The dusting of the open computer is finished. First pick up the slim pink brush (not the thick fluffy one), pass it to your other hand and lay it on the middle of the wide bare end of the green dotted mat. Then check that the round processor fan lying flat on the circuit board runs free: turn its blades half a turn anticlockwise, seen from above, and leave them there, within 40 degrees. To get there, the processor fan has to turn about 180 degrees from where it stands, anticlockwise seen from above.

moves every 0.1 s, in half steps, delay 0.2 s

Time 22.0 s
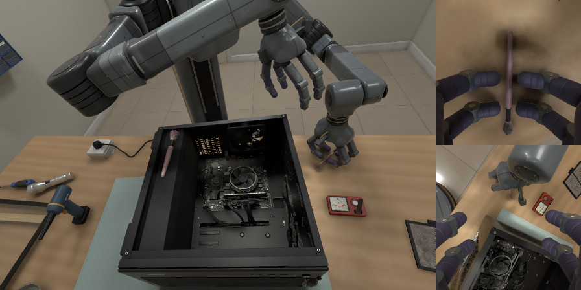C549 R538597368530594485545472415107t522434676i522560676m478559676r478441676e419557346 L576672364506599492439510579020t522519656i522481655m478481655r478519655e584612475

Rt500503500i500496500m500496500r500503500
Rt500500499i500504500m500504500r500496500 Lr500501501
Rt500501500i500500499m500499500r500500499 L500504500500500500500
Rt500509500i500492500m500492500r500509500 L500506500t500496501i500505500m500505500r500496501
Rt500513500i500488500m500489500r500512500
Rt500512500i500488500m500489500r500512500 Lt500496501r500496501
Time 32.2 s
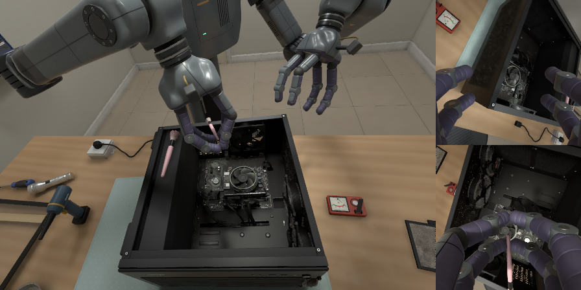C549 R481587323523594476406515470000t522494676i522510676m478511676r478489676e368552373 L539599359461575446426440471100t522560676i522441676m478441676r478560676e569622470

R403496470500514504500 L465506485505500496500
R402496472499514506500e463492552 L465506485506500494500
R402496472500514507500e468496548 L465506485506500494500
R401496469500514507500e473496547 L465508485505500496500e508480479
R403500470500514507500 L463508484505500496500e514478478
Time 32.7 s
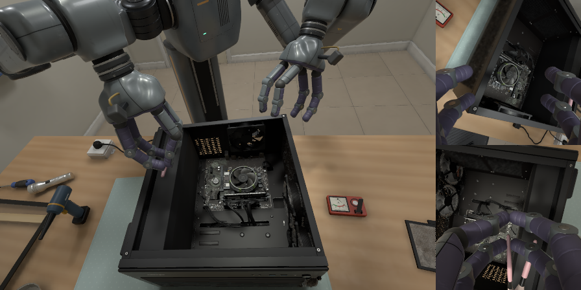C549 R453586314515595473402510483000t522494676i522510676m478511676r478489676e356549388 L529601354466580450423446467100t522560676i522441676m478441676r478560676e568620463

R405504471499514506500 L466508486505500496500
R405514471499514506500 L465508485507500497500
R405526471500514504500 L463508487506500494500
R411540473500512504500 L465512485506500494500
R419552475500510504500 L465514485506502494500e505476477
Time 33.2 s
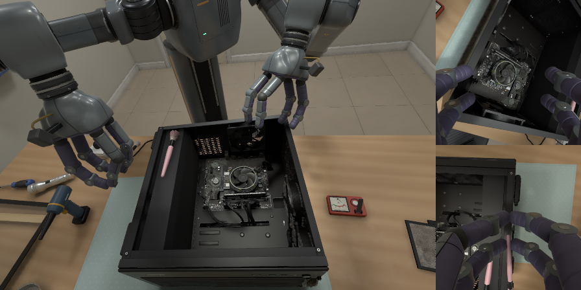C549 R426588306506596471400505496000t522494676i522510676m478511676r478489676e350547401 L519604350469584455420451464100t522560676i522441676m478441676r478560676e568615456

R430566480500510504500e490498527 L469514485506500494500e509472477
R440576484498510503500e492502524 L471516487507500497500
R450586486498506503500e495502516 L468520487507500497500
R460592489498504503500 L470520488506500494500
R466596491499504502500 L472524488506500494500e493486481
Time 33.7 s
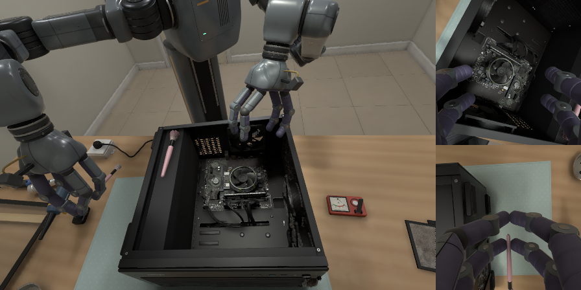C549 R407603300501596471400502505000t522494676i522510676m478511676r478489676e347546407 L510608346473588460418457462100t522560676i522441676m478441676r478560676e567610451

R469598493499504502500 L474526489506500494500e503480480
R474598493497504501500 L476526490506500494500e503480480
R474598493 L476526490505500496500
R475594494499502502500 L477526491505500496500
R480588495499502502500 L481526493505502496500
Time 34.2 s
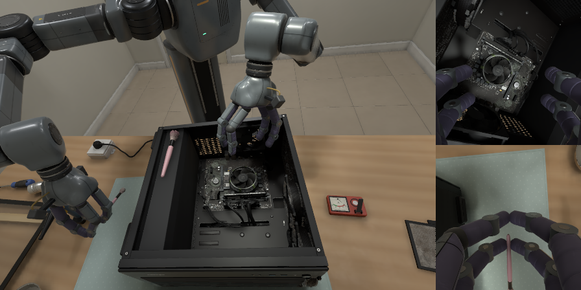C549 R397631297498595470400500509000t522494676i522510676m478511676r478489676e347547407 L502615343478591466416465459100t522560676i522441676m478441676r478560676e565606445

R486578496 L485526493505502496500
R494562499 L487526494505500496500
R497550498 L489524495505500496500
R499544494 L490522496504500498500
R500536493 L490520496504500498500
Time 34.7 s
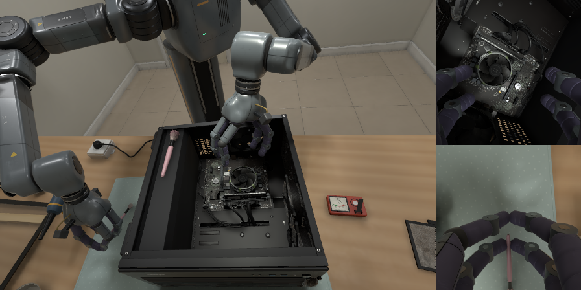C549 R392656295497595470401500510000t522494676i522510676m478511676r478489676e350548400 L497623341482594471414471458100t522560676i522441676m478441676r478560676e561604441

R500526496 L492518497
R501516498 L494516499501500498500
R500510500 L494518499504500498500
R500506500 L496512500
hold
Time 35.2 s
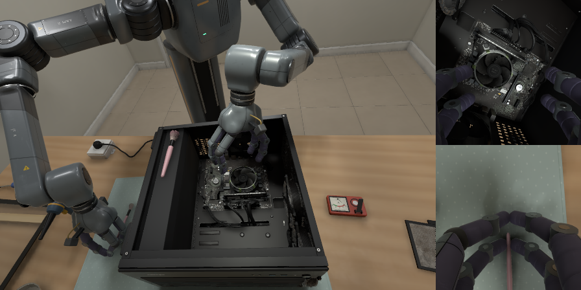C549 R391664294497595470401500510000t522494676i522510676m478511676r478489676e351549396 L495629340484595474414474457100t522560676i522441676m478441676r478560676e559604440

L500500500
hold
hold
hold
R502498501t500501499i500498499m500496499r500504498e497506505
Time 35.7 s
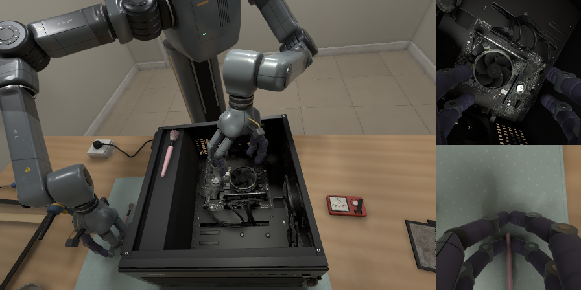C549 R391664294497595469401500510000t522494676i522510676m478511676r478489676e352549396 L494630340485596475413475457100t522560676i522441676m478441676r478560676e559604440

R502494501t500492501i500506500m500504500r500496500
R500492500t500484501i500519501m500517501r500483501
R499494502t500472500i500526500m500524500r500476500
R502492501m500521500r500479500
R500488500t500485500i500512500
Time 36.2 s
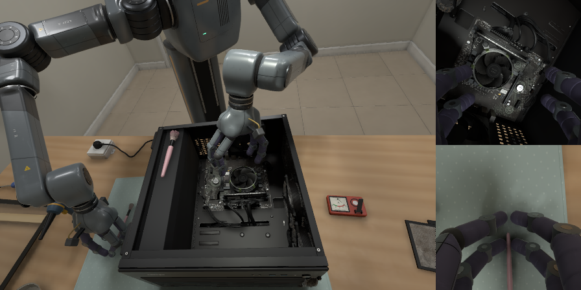C549 R391663294497595469401500510018t522483676i522520676m478519676r478481676e351550397 L494630340485596475413475457100t522560676i522441676m478441676r478560676e559604440

R499478502500502500500t500494500
R501466506t500498500
R504450512497500501500i500499500
R508438521i500499500
R512426538493500503500e482482555
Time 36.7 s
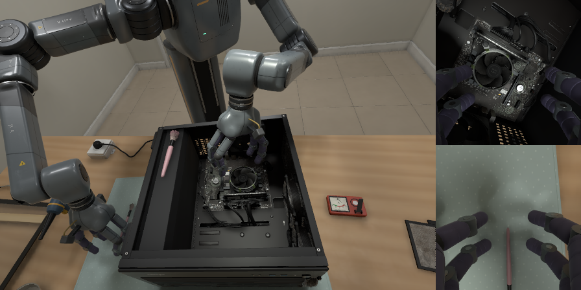C549 R392657295496595469401500511054t522463676i522537676m478536676r478464676e349548401 L494630340485596475413475457100t522560676i522441676m478441676r478560676e559604440

R516422554489500503500e480482574 Le494506501
R518426563488500504500e482480578
R518434565488500504500e489480575
R518446558489500503500
R514460546492500502500
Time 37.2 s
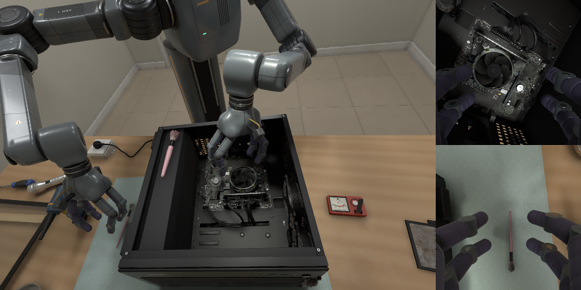C549 R395636308494591460401498511053t522463676i522536676m478536676r478464676e345542421 L494629340485596475413475457100t522560676i522441676m478441676r478560676e558604440

R509478524
R501494506
hold
R501502498500500500500
R502500501
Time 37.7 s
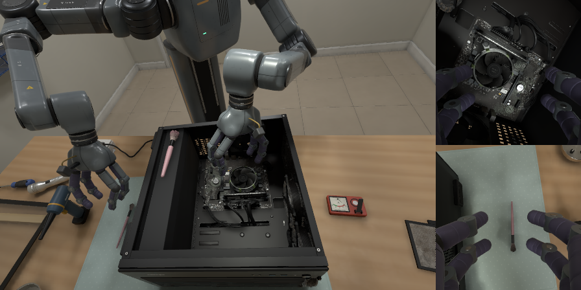C549 R398629316493589455401497511053t522463676i522536676m478536676r478464676e344540429 L494630340485596475413475457100t522560676i522441676m478441676r478560676e558605440

hold
hold
hold
Lt500494502i500502502m500502501r500498501
Lt500470507i500513507m500513507r500488506
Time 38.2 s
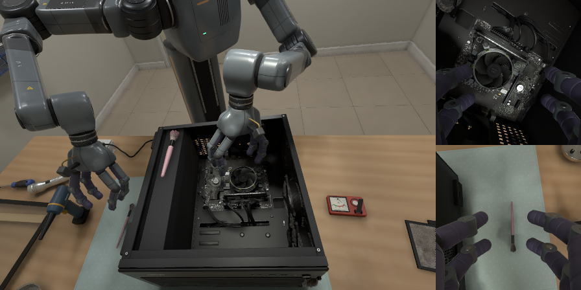C549 R398629316493589455401497511053t522463676i522536676m478536676r478464676e344540428 L494630340485596475413475457100t522560676i522441676m478441676r478560676e558605440

Lt500441505i500530511m500530511r500469510
Lt500420491i500542509m500542509r500457509
Lt500422475i500536504m500537504r500466505
Lt500447475r500480501
Lt500473484i500517498r500494500
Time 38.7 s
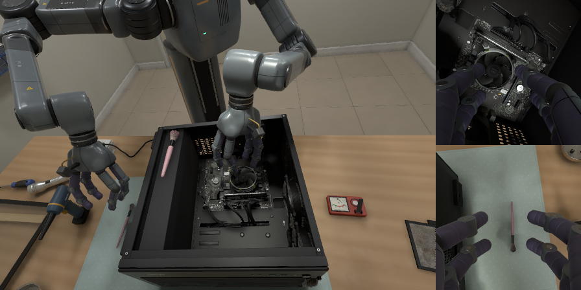C549 R398629316493589455401497511053t522463676i522536676m478536676r478464676e344540428 L494630340485596475413475457000t522490678i522470688m478470687r478530687e558605440

Lt499489492i500513499m500505499r500497499
Lt496496496i500529489m500514489r500485489
Lt487508499i500529470m500507471r500490471
Lt481521500i500525450m500502452r500495452
Lt483524502i500515448m500493453r500504452
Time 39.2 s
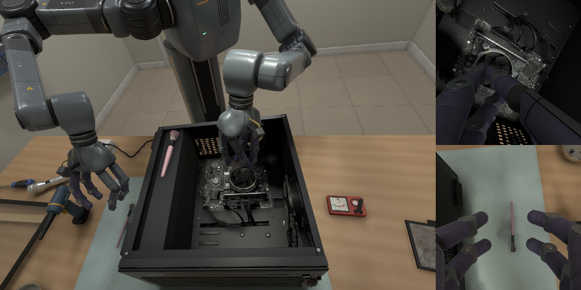C549 R398629316493589455401497511053t522463676i522536676m478536676r478464676e344540428 L494630340485596475413475457000t520478675i522468687m478494682r478509682e558605440

Lt492516501i500511462m500495472r500505472
Lt496508500i500495490m500495491r500505487
Li500497496m500496496r500503496
Lt499501500i500498497
L497510501t500500501
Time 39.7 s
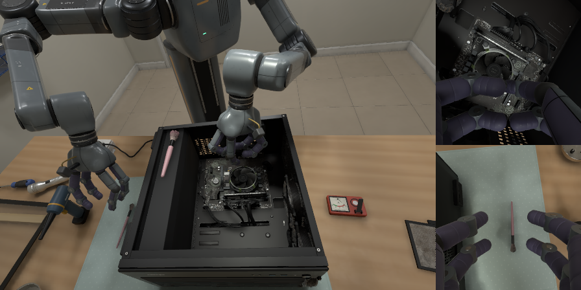C549 R398629316493589455401497511053t522463676i522536676m478536676r478464676e344540428 L494630340485596475413475457000t500501675i522487634m478488634r478513633e558605440

L492528502t500499500m500500499r500500499
L489546503t500499500
L487556502t500499500i500501500
L489556503t500498500i500501499
L494546501t500499501e493520512
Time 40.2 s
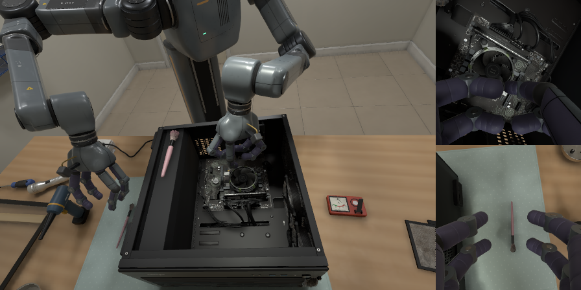C549 R398629316493589455401497511053t522463676i522536676m478536676r478464676e344540428 L492637340485596475413475457000t500501675i522486631m478486630r478513630e557607442

L497536501
L499526502
L499520502
L500516500
L502510497
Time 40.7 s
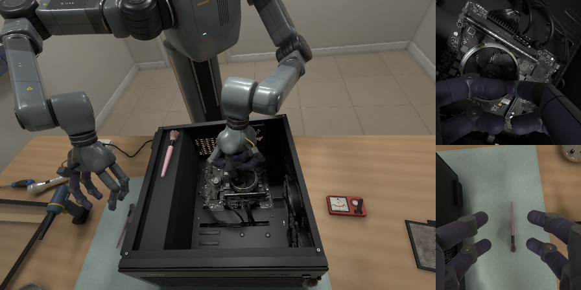C549 R398629316493589455401497511053t522463676i522536676m478536676r478464676e344540428 L491648340485596475413475457000t500500676i522486630m478487630r478513630e556611444

L503504492
L503504488
L506504483
L510502480
R500500500 L515502479t501500500
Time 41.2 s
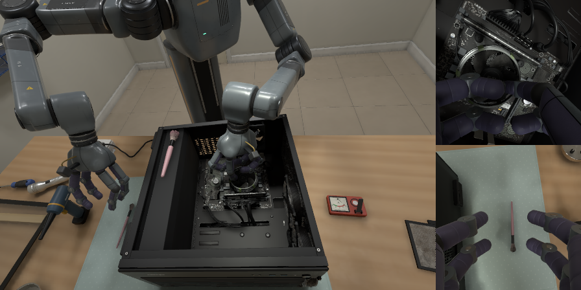C549 R398629316493589455401497511053t522463676i522536676m478536676r478464676e344540428 L491650338485596475413475457000t500500676i522486630m478487630r478513630e555610443

L522502480t501499499
L530502486
L534502495
L534502502t500494497e511506512
L530504509
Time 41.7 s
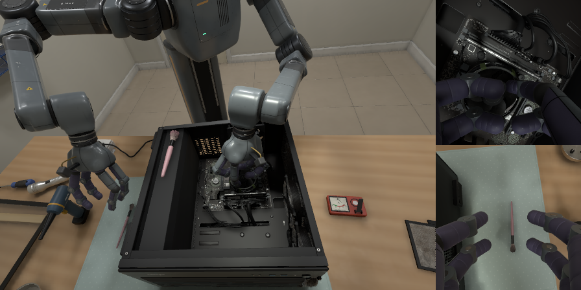C549 R398629316493589455401497511053t522463676i522536676m478536676r478464676e344540429 L495650333484596475413475457000t500504678i522486630m478487630r478513630e556608441

L525502516t499496498
L519500519
L512500519
L509500520t500501501
L504500517t500502501
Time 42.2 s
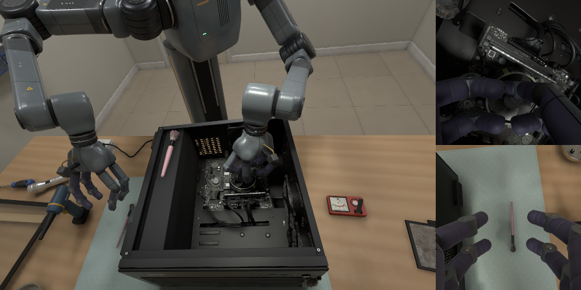C549 R398629316493589455401497511053t522463676i522536676m478536676r478464676e344540429 L503650336485596475413475457000t500497675i522486630m478487630r478513630e561610446

L503498511t500502501
L500496504t500502501
L500494500
L500490500
L500482500
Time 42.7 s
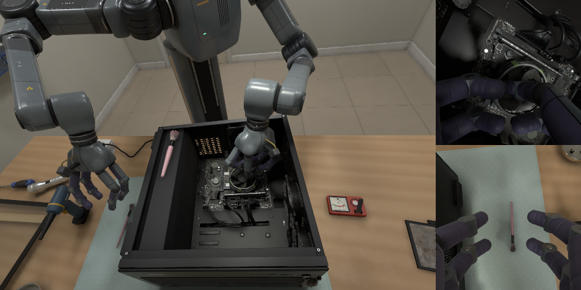C549 R398629316493589455401497511053t522463676i522536676m478536676r478464676e344540429 L504649340485596475413475457000t500500676i522486630m478487630r478513630e562611448

L499474502
L493464503
L487454506e496490488
L474448512e490492486
L461450518
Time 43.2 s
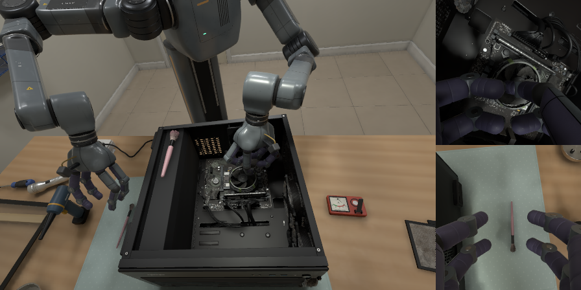C549 R398629316493589455401497511053t522463676i522536676m478536676r478464676e344540429 L503642340485596475413475457000t500500676i522486630m478487630r478513630e562609446

L459456521
L462464519
L477476511e500486488
L490490505e506488494
hold
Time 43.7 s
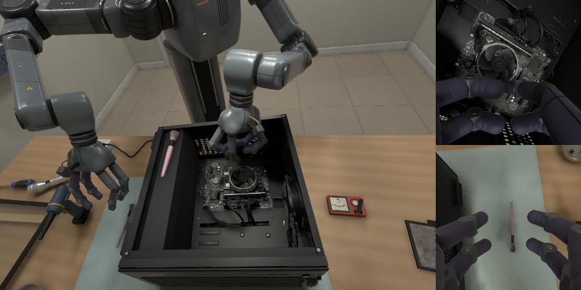C549 R398629316493589455401497511053t522463676i522536676m478536676r478464676e344540429 L494631344485596475413475457000t500500676i522486630m478487630r478513630e560607443

hold
hold
L500480500
L502460501
L501442503
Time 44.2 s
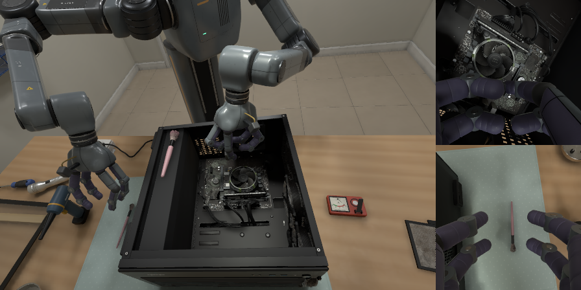C549 R398629316493589455401497511053t522463676i522536676m478536676r478464676e344540429 L492629345485596475413475457000t500500676i522486630m478487630r478513630e561604441

L501432506e516456477
L503420514e533438478
L506416525e538436484
L508422536e540438492
L510434541e543440499
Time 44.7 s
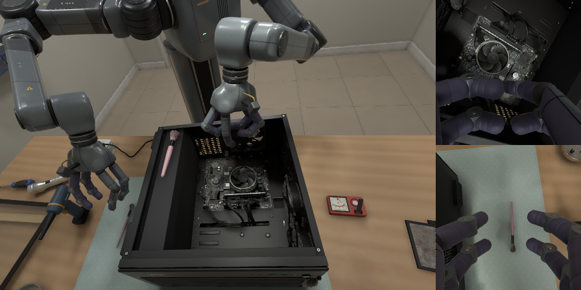C549 R398629316493589455401497511053t522463676i522536676m478536676r478464676e344540429 L493611347485596475413475457000t500500676i522486630m478487630r478513630e567592436

L508448540e540446504
L508462533e532458506
L506480518e518476504
L501496506
hold
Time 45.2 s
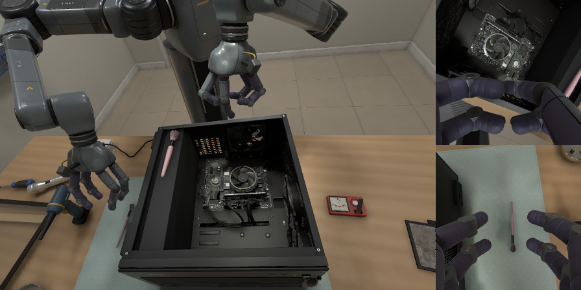C549 R398629316493589455401497511053t522463676i522536676m478536676r478464676e344540429 L495595357485595474413475457000t500500676i522486630m478487630r478513630e576579437

hold
Li500500501r500500501
Lt503513505i500496513m500496513r500504513
Lt509539509i500477536m500477536r500523536
Lt515566505i500446544m500446544r500554544
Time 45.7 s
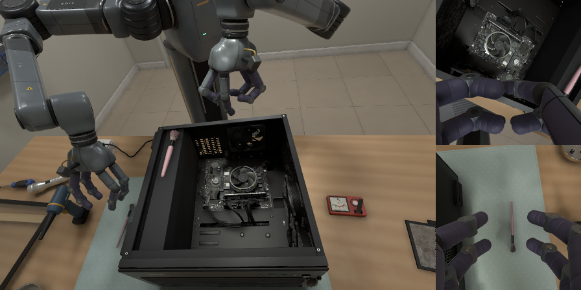C549 R398629316493589455401497511053t522463676i522536676m478536676r478464676e344540429 L495596357485596475413475457000t501502677i522486633m478486633r478514633e576579437

Lt516566498i500433531m500432531r500567531
Lt511544494r500551511
Lt507526493
Lt504512495i500492498m500492498r500509498
Lm500498499
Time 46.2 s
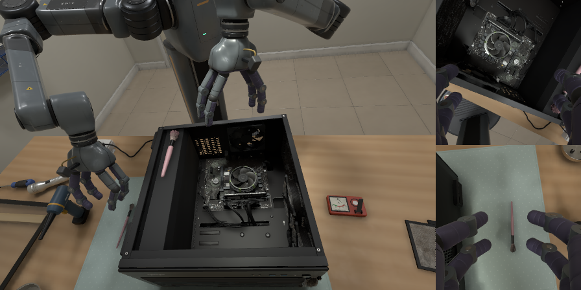C549 R398629316493589455401497511053t522463676i522536676m478536676r478464676e344540429 L495596357485596475413475457146t519581679i522416677m478415677r478584677e576579437

Lr500502500
Li500499500
hold
hold
hold
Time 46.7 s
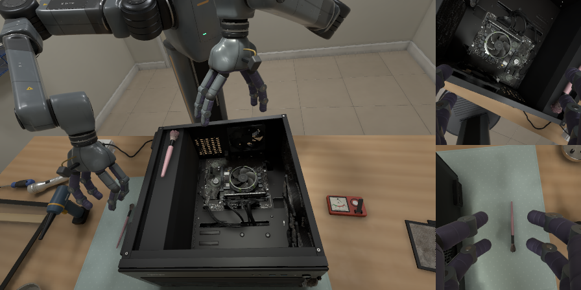C549 R398629316493589455401497511053t522463676i522536676m478536676r478464676e344540429 L495596357485596475413475457151t522588676i522413676m478413676r478588676e576579437

hold
hold
hold
hold
hold
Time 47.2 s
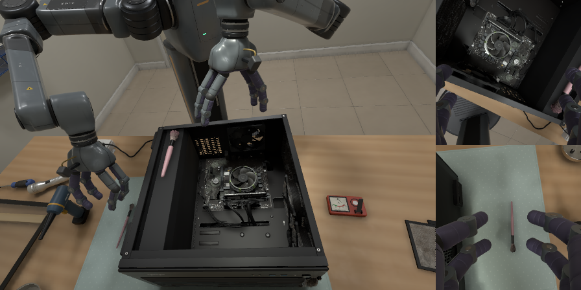C549 R398629316493589455401497511053t522463676i522536676m478536676r478464676e344540429 L495596357485596475413475457151t522588676i522413676m478413676r478588676e576579437

done
